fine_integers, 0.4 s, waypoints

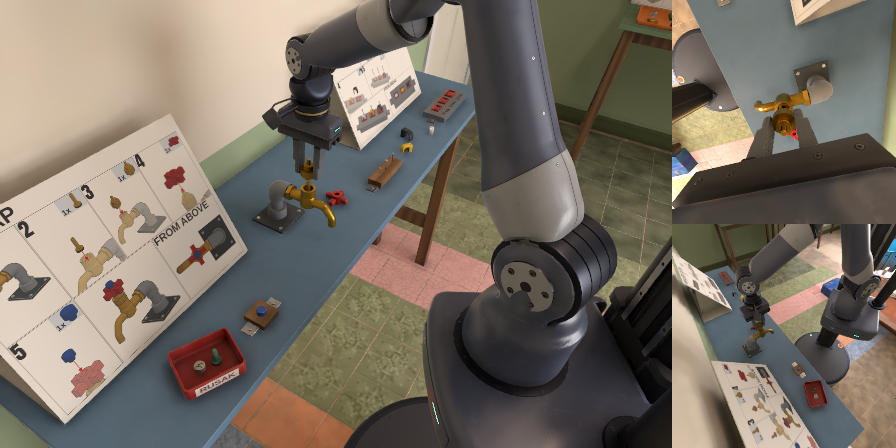R 369 -359 158, 0 1 -100, 86 -51 0, 30. Camera 352 394 686, -4 -75 -66, -100 1 6
36919,-35866,15786,-27251,-15589,-107,2987

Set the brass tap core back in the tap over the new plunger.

36877,-35859,15091,-27288,-15550,-122,0
